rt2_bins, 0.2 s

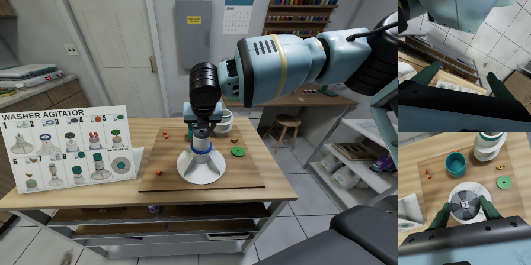R 553 -152 212, 47 -13 -88, -27 -96 -1, 67. L 227 286 363, 0 0 -100, 0 100 0, 110. Base. Head -17 37. Camera 176 -26 490, 76 -24 -60, -30 -96 0

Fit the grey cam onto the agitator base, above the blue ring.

0 128 128 125 128 128 128 123 128 128 128 128 128 128 0 128 128 128 128 128
